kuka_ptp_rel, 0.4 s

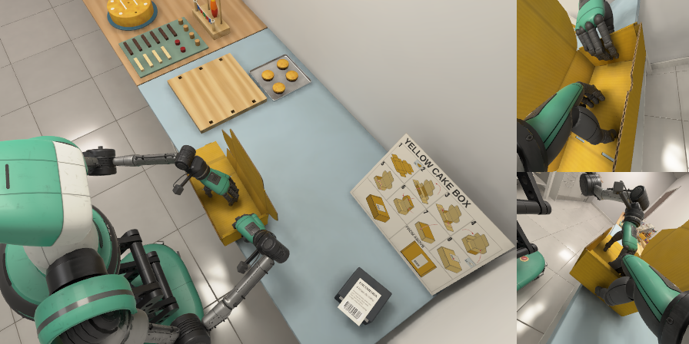R joints 35 20 -17 89 78 -96 -72, 472 -90 799, -4 24 -97, -17 95 25, 8, tips 16 38 124, 21 63 125, 4 61 125, -12 59 121, -28 58 109. L joints 25 28 -29 115 40 -74 -10, 465 69 778, 1 -1 -100, -65 76 -1, 66, tips 16 -7 124, 21 -88 125, 3 -90 125, -13 -87 121, -28 -88 109. Torso joints 209. Base. Camera 330 -482 1965, 22 43 -88, 88 -47 -1

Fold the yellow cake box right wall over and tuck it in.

R: PTP_REL {A1 0.03, A2 0.05, A3 0.10, A4 -0.11, A5 0.23, A6 -0.13, A7 0.03}
R: GRIP(0.1)
R: SET_thumb({thumb_x 3.2, thumb_y 3.7, thumb_z -2.7})
R: SET_middle({middle_x 0.5, middle_y -2.0, middle_z -0.4})
R: SET_little({little_x 0.7, little_y -1.2, little_z -0.7})
L: GRIP(50.7)
L: SET_thumb({thumb_x -1.1, thumb_y -1.4, thumb_z -0.6})
L: SET_index({index_x -0.2, index_y 2.7, index_z 0.4})
L: SET_middle({middle_x 1.2, middle_y 5.8, middle_z -0.2})
